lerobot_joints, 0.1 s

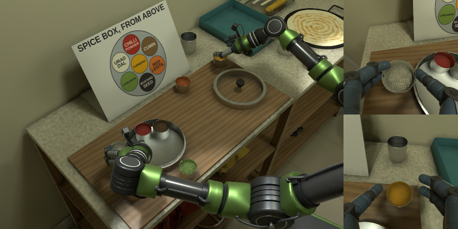R joints 20 9 98 44 -70 58, 673 -349 103, 76 -23 -61, -20 -97 12, 62, tips 0 -40 145, 12 39 146, -12 39 146. L joints 19 29 71 58 -96 28, 744 269 125, 74 -32 -59, -48 -87 -13, 47, tips 0 32 145, 12 -26 146, -12 -37 147. Torso joints 649. Camera 304 726 990, 32 -57 -76, -87 -48 -1
{"right_j1.pos": 19.6, "right_j2.pos": 8.6, "right_j3.pos": 98.4, "right_j4.pos": 44.3, "right_j5.pos": -70.4, "right_j6.pos": 58.0, "right_grip.pos": 49, "right_thumb_x.pos": 0.0, "right_thumb_y.pos": -40.2, "right_thumb_z.pos": 145.5, "right_index_x.pos": 11.5, "right_index_y.pos": 39.0, "right_index_z.pos": 146.2, "right_middle_x.pos": -11.5, "right_middle_y.pos": 39.0, "right_middle_z.pos": 146.2, "left_j1.pos": 18.7, "left_j2.pos": 29.2, "left_j3.pos": 71.5, "left_j4.pos": 58.0, "left_j5.pos": -96.2, "left_j6.pos": 28.1, "left_grip.pos": 37, "left_thumb_x.pos": 0.0, "left_thumb_y.pos": 32.2, "left_thumb_z.pos": 145.3, "left_index_x.pos": 11.5, "left_index_y.pos": -26.2, "left_index_z.pos": 145.6, "left_middle_x.pos": -11.5, "left_middle_y.pos": -36.7, "left_middle_z.pos": 146.8, "t1.pos": 648.6}

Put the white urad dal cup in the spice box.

{"right_j1.pos": 19.6, "right_j2.pos": 8.6, "right_j3.pos": 98.5, "right_j4.pos": 44.3, "right_j5.pos": -70.4, "right_j6.pos": 58.0, "right_grip.pos": 50, "right_thumb_x.pos": 0.0, "right_thumb_y.pos": -40.5, "right_thumb_z.pos": 144.8, "right_index_x.pos": 11.5, "right_index_y.pos": 39.4, "right_index_z.pos": 146.2, "right_middle_x.pos": -11.5, "right_middle_y.pos": 39.4, "right_middle_z.pos": 146.2, "left_j1.pos": 14.7, "left_j2.pos": 29.6, "left_j3.pos": 70.9, "left_j4.pos": 58.3, "left_j5.pos": -98.4, "left_j6.pos": 26.5, "left_grip.pos": 27, "left_thumb_x.pos": 0.0, "left_thumb_y.pos": 30.3, "left_thumb_z.pos": 145.1, "left_index_x.pos": 11.5, "left_index_y.pos": -30.2, "left_index_z.pos": 146.3, "left_middle_x.pos": -11.5, "left_middle_y.pos": -30.1, "left_middle_z.pos": 146.2, "t1.pos": 648.6}
